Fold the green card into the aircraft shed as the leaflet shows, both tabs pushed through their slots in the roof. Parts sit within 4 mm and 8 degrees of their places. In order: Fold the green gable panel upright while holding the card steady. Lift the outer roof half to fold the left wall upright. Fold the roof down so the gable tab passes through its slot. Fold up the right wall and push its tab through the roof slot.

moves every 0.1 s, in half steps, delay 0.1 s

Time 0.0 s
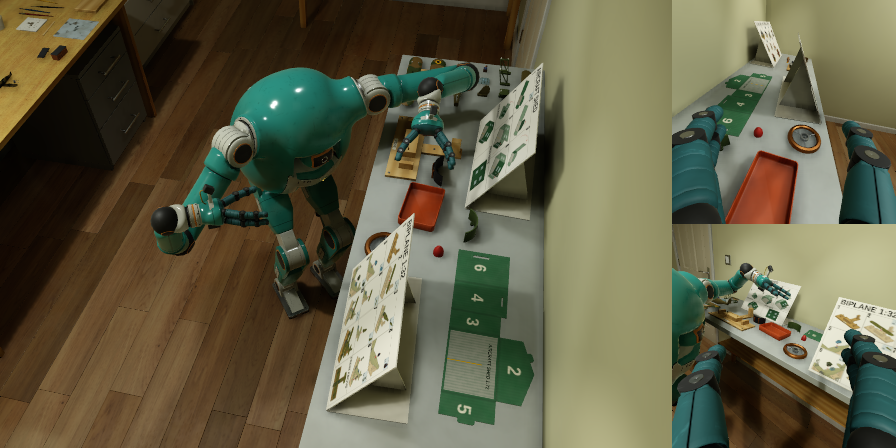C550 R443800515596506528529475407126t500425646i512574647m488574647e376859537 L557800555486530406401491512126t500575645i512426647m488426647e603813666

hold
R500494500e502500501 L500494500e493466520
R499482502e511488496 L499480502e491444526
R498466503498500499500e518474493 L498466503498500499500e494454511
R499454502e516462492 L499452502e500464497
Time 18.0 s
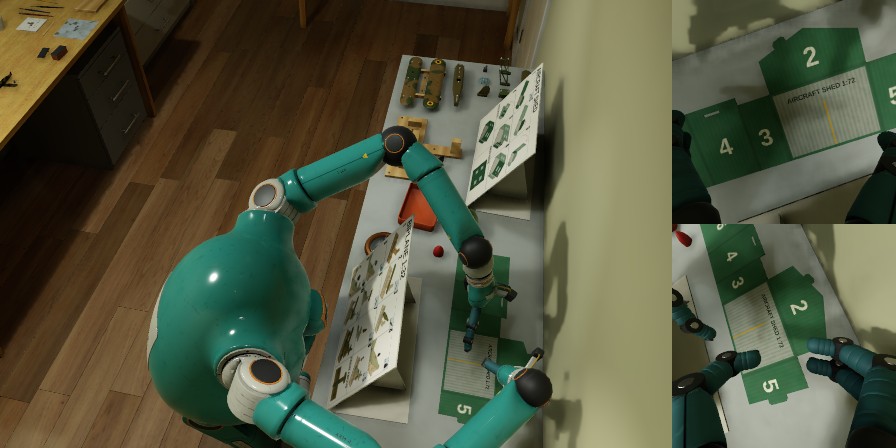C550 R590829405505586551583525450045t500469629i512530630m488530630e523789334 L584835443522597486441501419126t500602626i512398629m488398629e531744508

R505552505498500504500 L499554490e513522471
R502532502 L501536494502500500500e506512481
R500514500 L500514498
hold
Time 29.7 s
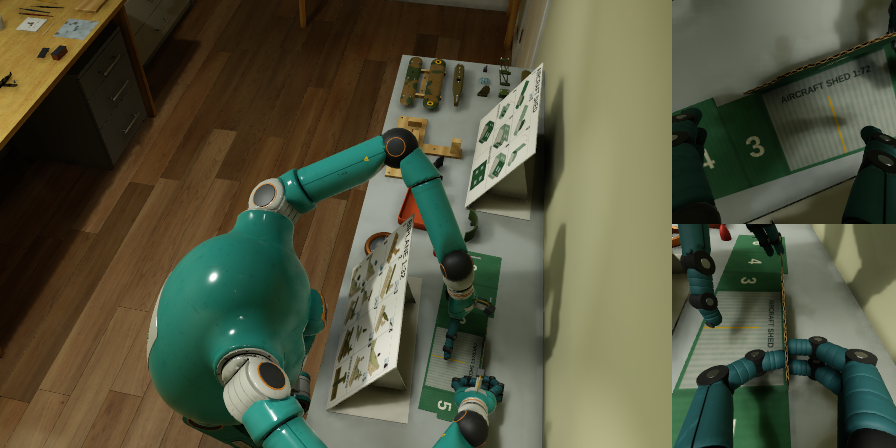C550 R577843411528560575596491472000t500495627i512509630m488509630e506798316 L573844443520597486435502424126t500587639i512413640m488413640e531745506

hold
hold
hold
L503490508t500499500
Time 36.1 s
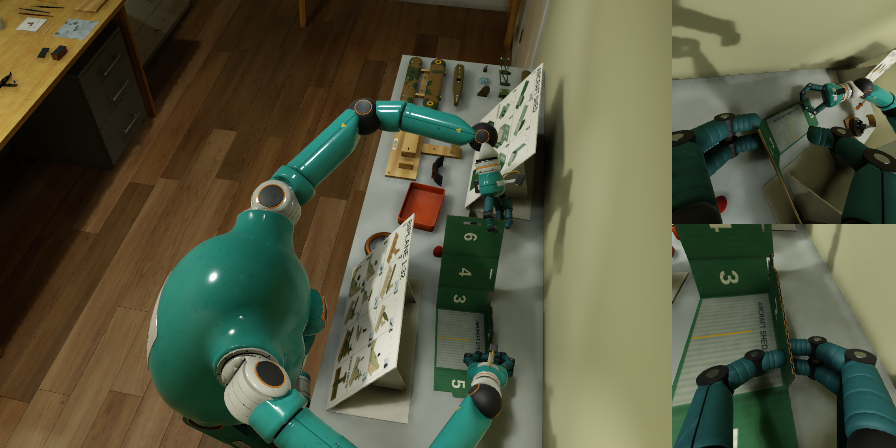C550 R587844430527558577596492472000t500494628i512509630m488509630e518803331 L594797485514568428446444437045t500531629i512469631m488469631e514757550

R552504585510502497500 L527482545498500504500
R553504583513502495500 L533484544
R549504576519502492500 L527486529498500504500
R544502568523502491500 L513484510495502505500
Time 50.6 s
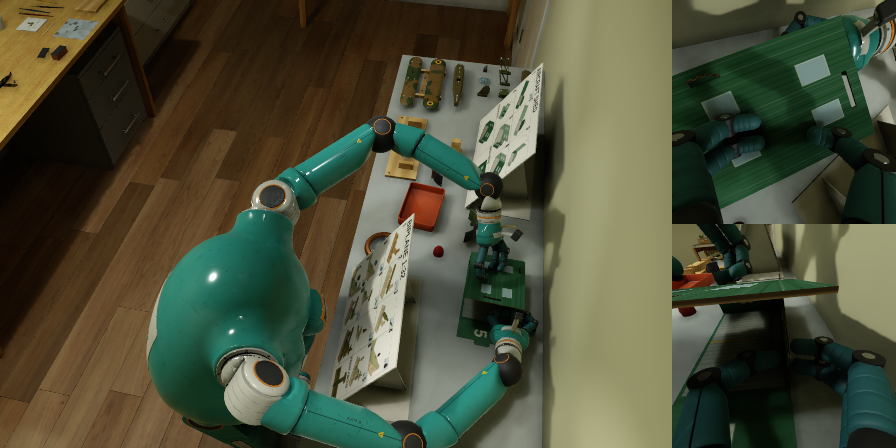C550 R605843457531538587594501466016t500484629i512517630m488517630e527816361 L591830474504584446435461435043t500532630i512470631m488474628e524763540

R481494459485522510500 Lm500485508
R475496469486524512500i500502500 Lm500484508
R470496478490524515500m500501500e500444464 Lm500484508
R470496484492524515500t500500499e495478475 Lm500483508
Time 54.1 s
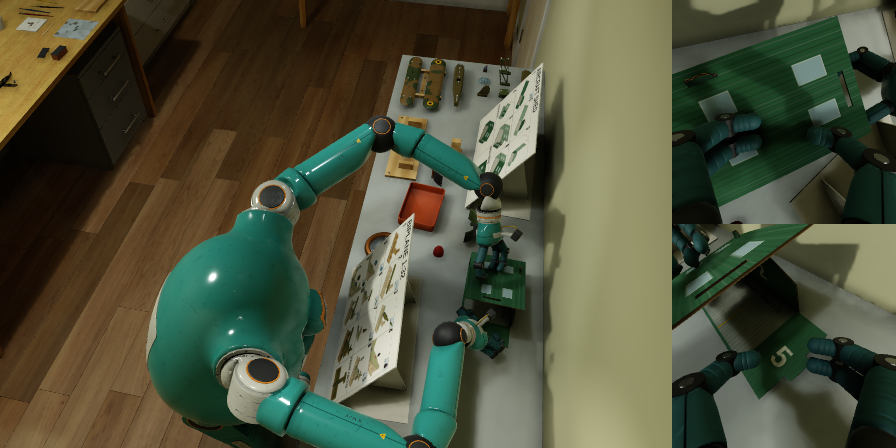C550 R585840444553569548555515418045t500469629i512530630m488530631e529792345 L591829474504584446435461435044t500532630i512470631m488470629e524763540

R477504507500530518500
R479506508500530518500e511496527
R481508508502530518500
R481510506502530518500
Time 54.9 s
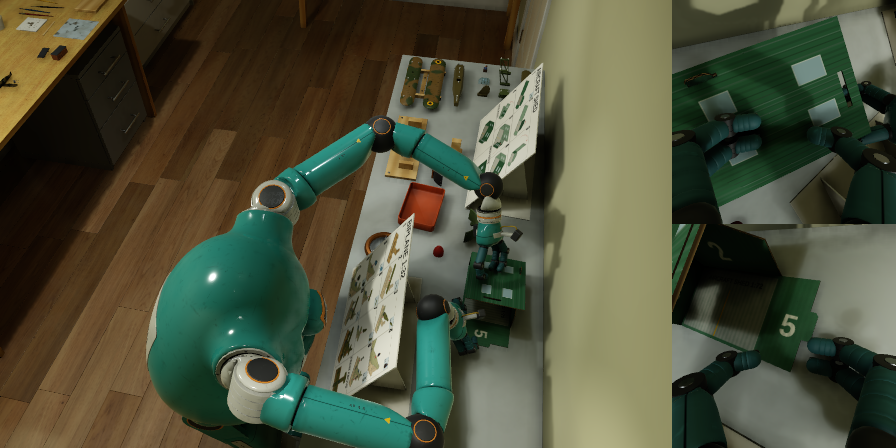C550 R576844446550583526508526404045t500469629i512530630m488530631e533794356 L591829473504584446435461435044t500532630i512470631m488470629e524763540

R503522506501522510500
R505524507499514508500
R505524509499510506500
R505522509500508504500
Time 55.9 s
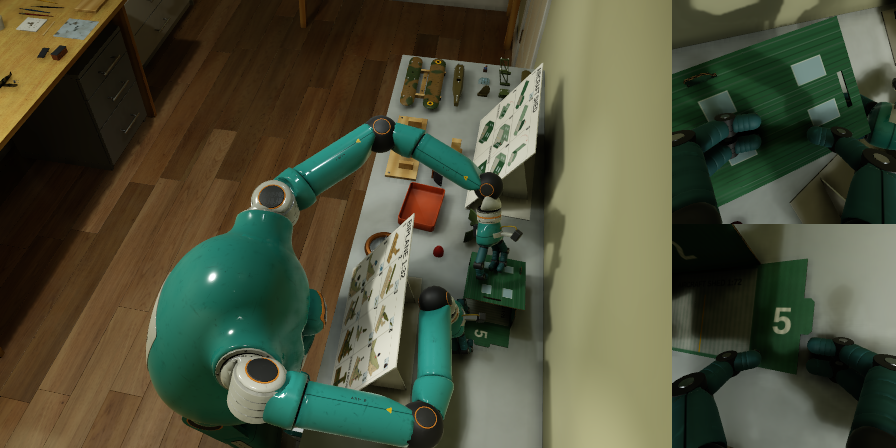C550 R577849448547587517488525404045t500469629i512530630m488530629e534797364 L591829473504584446435461435045t500532630i512470631m488470629e524763540

R506508515
R510508517
R510508517502500500500m500502503
R510506517
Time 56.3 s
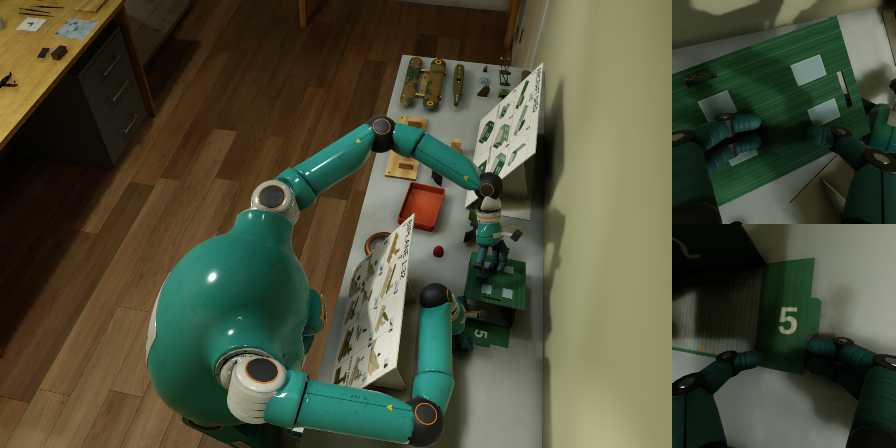C550 R577849450546587517488525404045t500469629i512530630m488530630e534797366 L591829473504584446435461435045t500532630i512470631m488470629e524763540

R508504515 Lm500478507
R508498515502498498500m500499503
R508492515502494496500m500496502
R507488513503492494500m500494501
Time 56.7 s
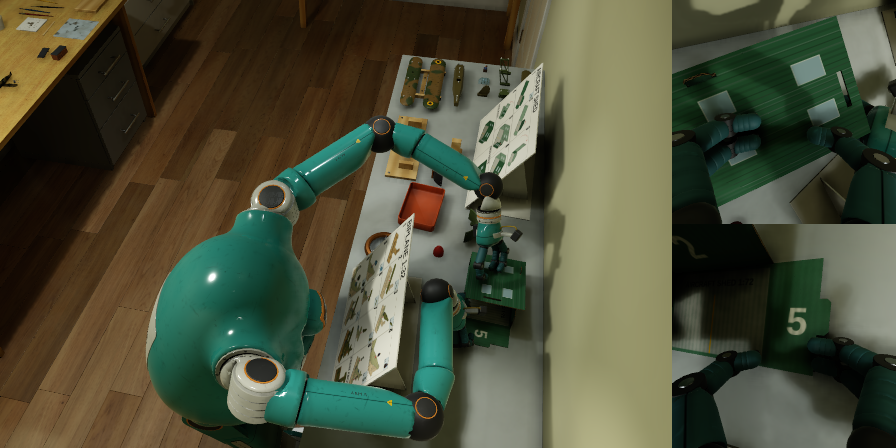C550 R578848452546587517488525404048t500469629i512530630m488536632e535796369 L591829473504584446435461435045t500532630i512470631m488469629e524763540

R507482513501490494500m500490499
R506478517501488494500m500488497 Lm500479507
R508474521501488494500m500486497
R507474523501486494500m500484496
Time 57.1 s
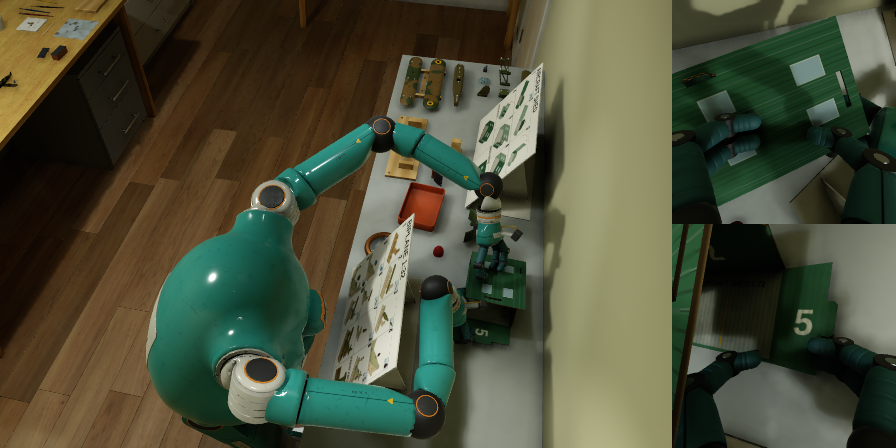C550 R578845454547586519495524403050t500469629i512530630m488540634e535794369 L591829474504584446435461435045t500532630i512470631m488468629e524763540

R507476527503486494500m500482495
R507482529503486494500m500482495 Lm500482508
R505486527503486494500m500482495 Lm500483508
R500488504502486496500m500486497
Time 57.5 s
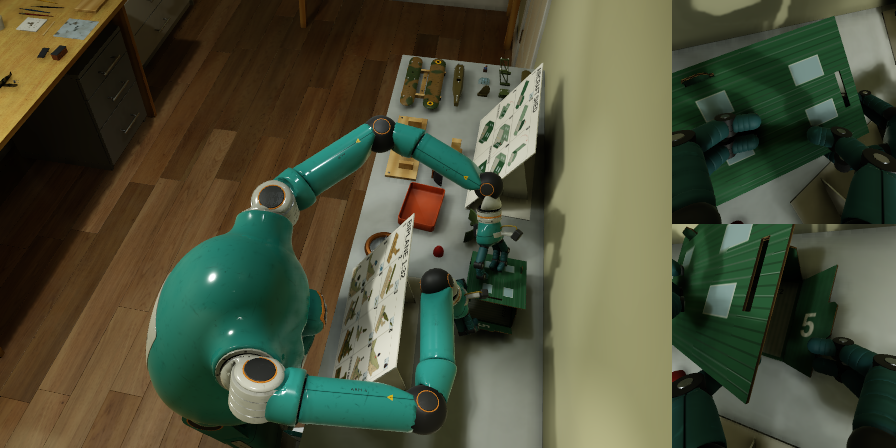C550 R578838458549584523504524403046t500469629i512530630m488533630e536791370 L591829474504584446435462435046t500532630i512470631m488467629e524763540

R493488473502486500500 Lm500483508
R488510452501490508500m500498500
R488538448500496516500m500506502
R496552469501498512500m500510503
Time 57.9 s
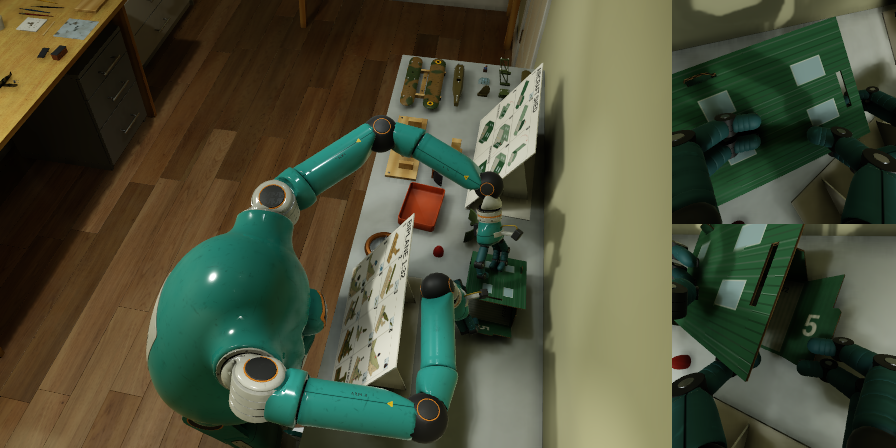C550 R576838454545585528513525404040t500468629i512530630m488520628e535791363 L591829474504584446435462435045t500532630i512470631m488469630e524763540

R503556494502500504500
R504538519504496500500m500506501 L494528497500500500500
R506512535506490497500 L495528495504500496500
R501494528509482489500 L495530495507502495500m500483508
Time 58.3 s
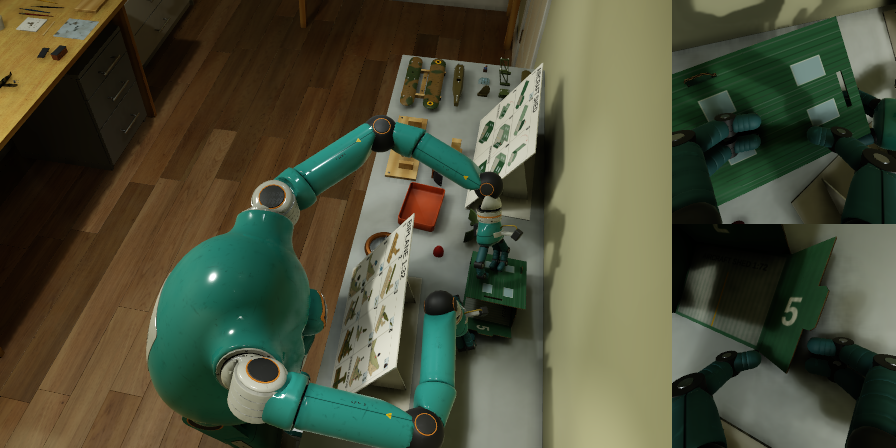C550 R576848452541586530513527405044t500469629i512530630m488529630e533796361 L591829474505585447434463434045t500532630i512470631m488469630e524762540

R494488517510476483500 L495530495509502495500
R495484511512472483500 L495530495509500493500
R499484512512470485500 L495530495509500493500m500484507
R500490514514470486500i500499500 L495530495509500493500
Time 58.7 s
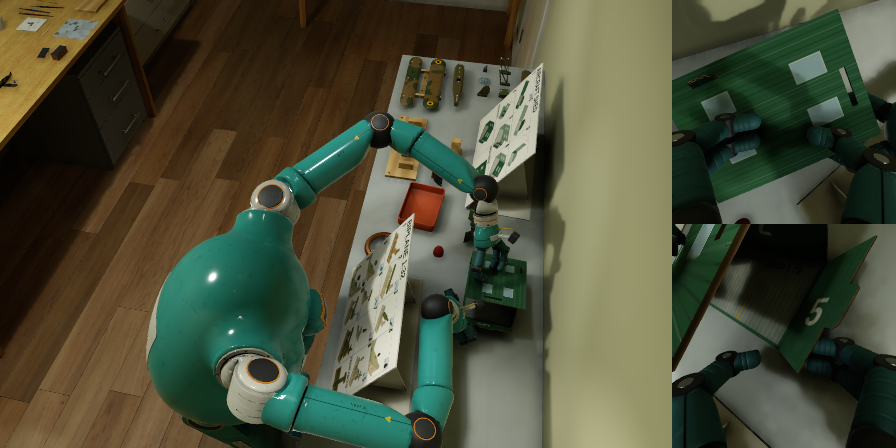C550 R575845457543579543532531411045t500468629i512531631m488530630e532798358 L591830474512588454432474432045t500532630i512470631m488468630e523759540

R502494514516472486500 L495530495509500493500
R504498515518476488500 L496530496507500495500
R505500513515480490500e492508483 L496530498504502496500m500486507
R505502509509488495500i500498500e497502490 L498528498502502500500m500487507
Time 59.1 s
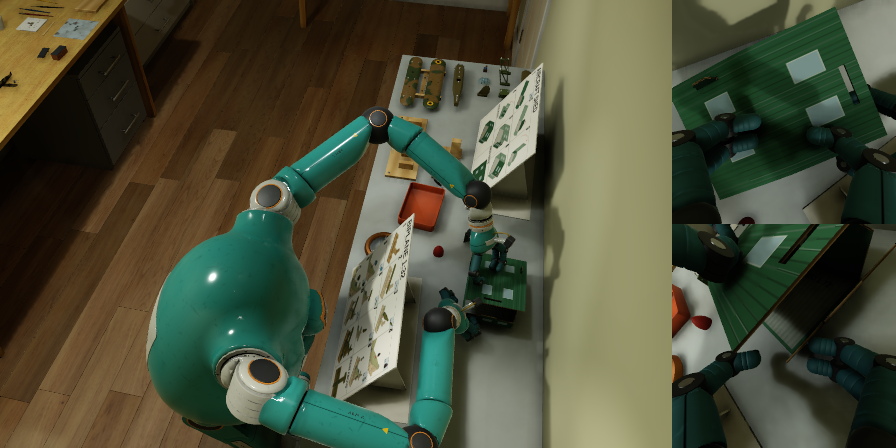C550 R575843460540569560553536423046t500468629i512531631m488531630e530800352 L591830473520590461430485430046t500531630i512470631m488467630e522755540

R504502502504496498500e498500496 Lm500488507
Lt500501500m500489507
Lm500490507
hold
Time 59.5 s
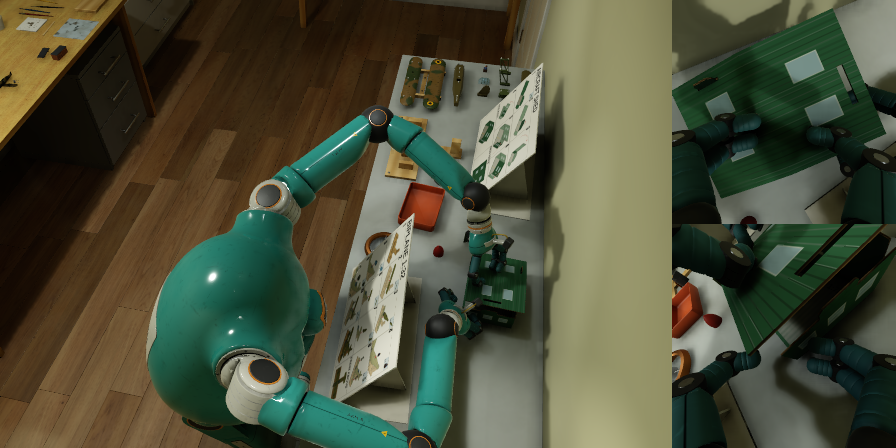C550 R575842461539565565558538428045t500468629i512531631m488531630e530800351 L590830473521591463430488430046t500531629i512470631m488466631e522754539

Lm500491507
R502506502
Lm500491507
Lm500492507
hold
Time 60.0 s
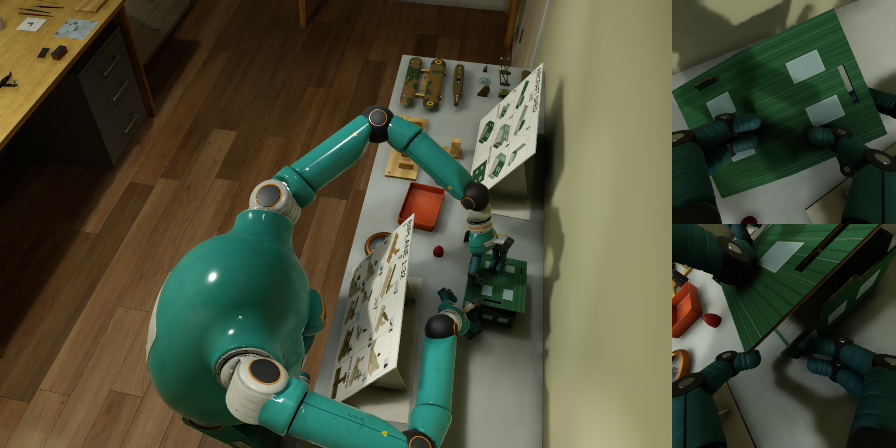C550 R574843461539565565558538428045t500468629i512530631m488531630e530800351 L591830473521591463430488430046t500532629i512470631m488467631e522754539

Lm500492507
Ri500499499 Lm500493507
R504504502 L498528498500500500500
R504502504 L496530498504500496500
R504502504i500499500 L495532495509502493500m500493506
L495532493513502489500t500500501
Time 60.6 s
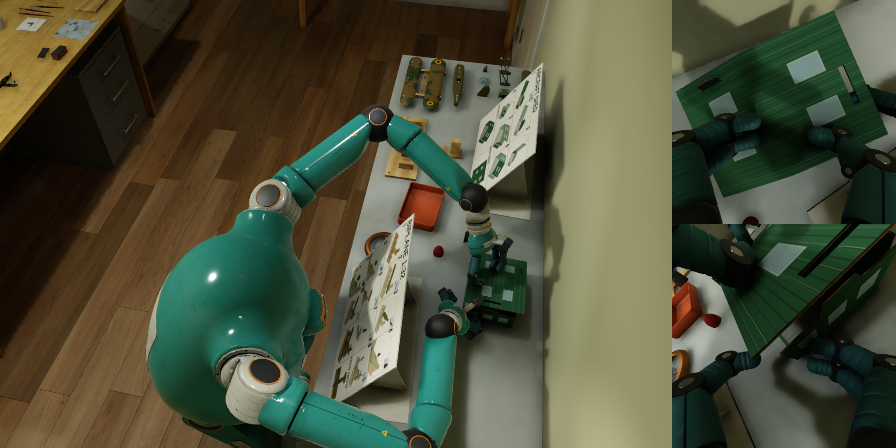C550 R575843462539565565558538428045t500468629i512530630m488531630e530801351 L591831473524591466430492429046t500532629i512470631m488468631e522753539

L495532493514500488500t500500501m500494506e506482483
L496532496514500488500e507482477
L496532496513500489500m500496505e507484475
L496532496513500489500m500497505
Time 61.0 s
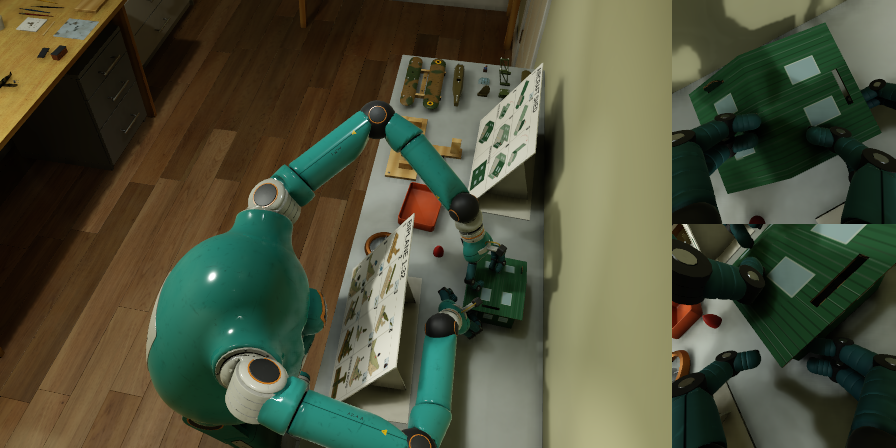C550 R575843462539565565558538428045t500468629i512530630m488531630e529800352 L590832473535591477430510430045t500531629i512470631m488466632e522747535

Ri500499501 L498534498513500489500
L498532498513500489500t500502501m500500504
L500530500509502493500m500501504e511512491
Lm500504502
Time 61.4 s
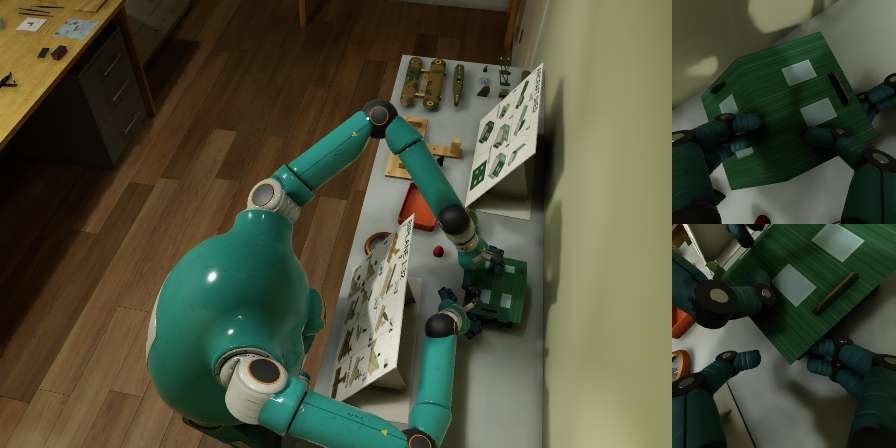C550 R575843462539565565558538428045t500468629i512530631m488531630e530801352 L590833472547588489432527432046t500529627i512470631m488462634e523743530

Lt500505504m500506501
Ri500501500 Lm500507500
Lt500506505m500509500
R501502494 L502524504t500511508i500496503m500506502
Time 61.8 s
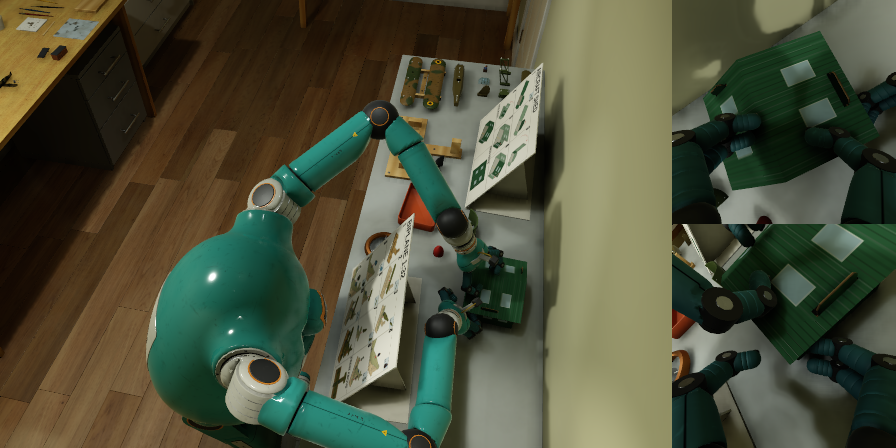C550 R575843462539565565558538428045t500468629i512530631m488531630e530801352 L590833472547588488432528432046t500529627i512470631m488462634e523743530

R496502481 L502514504t500512509
R491498471 L500500502t500512508i500497502m500506501
R484492466 L500482502t500513508m500505500
R481476470t500496505i500508509m500508509 L499460508496500500500t500516510i500493509m500494508
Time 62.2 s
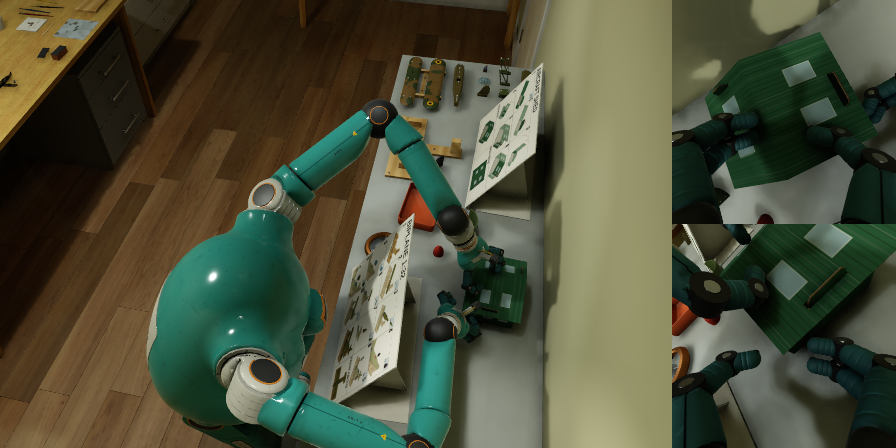C550 R573843458539565565558538428045t500468629i512530631m488531630e528800348 L590832472546588488431526432049t500533632i512466633m488467635e522743531

R480452482t500491512i500513515m500512515 L498438514490504501500t500520511i500487513m500486511
R481432492t500488514 L493434521486506502500t500508508m500487509
R484422498i500505506 L493446525482506502500t500500504i500493505m500491504
R490432501m500501502 L493462523482506502500
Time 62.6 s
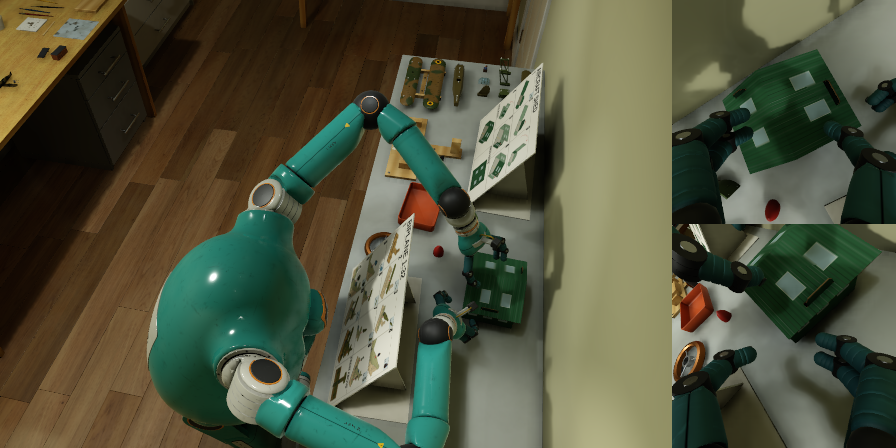C550 R569830454539565565558538428068t500458642i512543645m488543644e527792342 L589819476544587479429520432082t500554645i512454646m488455646e514741541

R494452501t500497501 L496478518488506503500
R496472500t500500499 L497490510494504501500
hold
R500500500 L500502500498500502500
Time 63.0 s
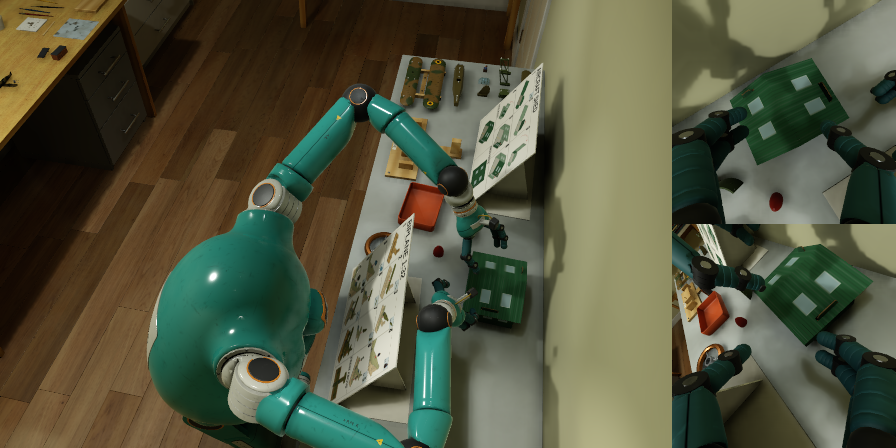C550 R568821454539565565558538428072t500455645i512543645m488543645e528788342 L588814478542586471427514434080t500549646i512452646m488452646e511742546

hold
hold
hold
hold
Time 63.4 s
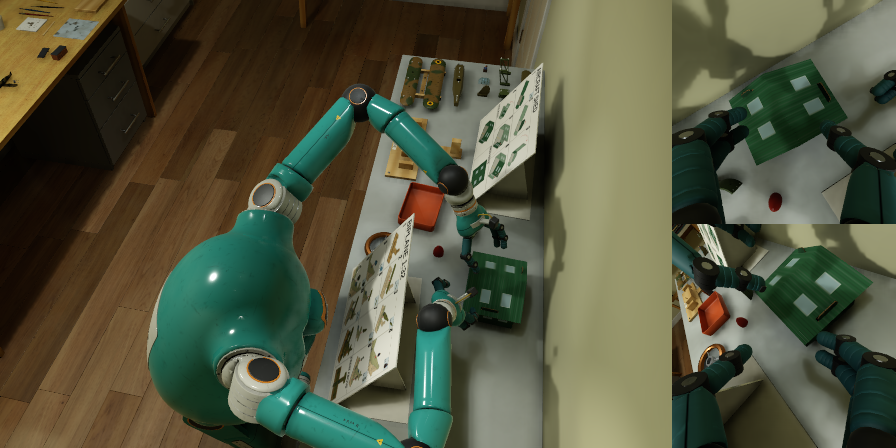C550 R567820454539565565558538428071t500456644i512543645m488543645e528788342 L588814478542586470427513433080t500549646i512452646m488452646e510743546

R500500500
R498500500
Re500490496
Le498492496
R500500500
L500498500
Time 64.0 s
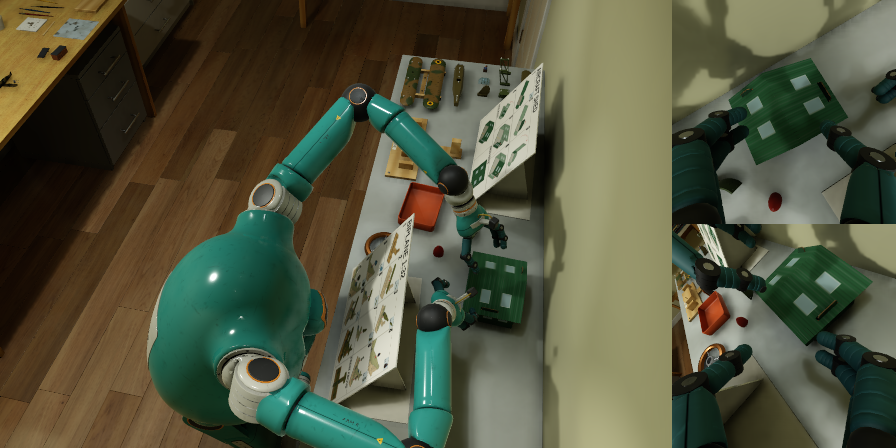C550 R567820454539565565558538428071t500456644i512543645m488543645e528787342 L588814479542586470427513433080t500549646i512452646m488452646e510742546

hold
hold
hold
hold
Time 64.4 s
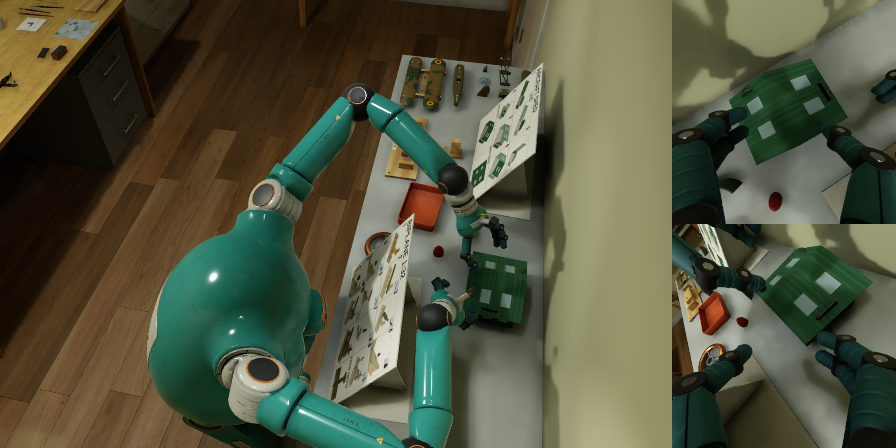C550 R567820454539565565558538428071t500456644i512543645m488543645e528786342 L588814479542586470426513433080t500549646i512452646m488452646e510742546

hold
hold
hold
hold
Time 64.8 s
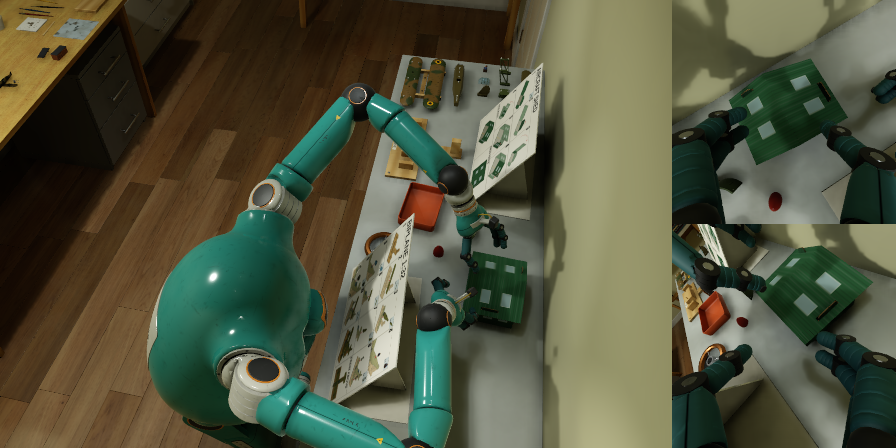C550 R567820454539565565558538428071t500456644i512543645m488543645e528786342 L588814479542586470427513433080t500549646i512452646m488452646e510742546

done
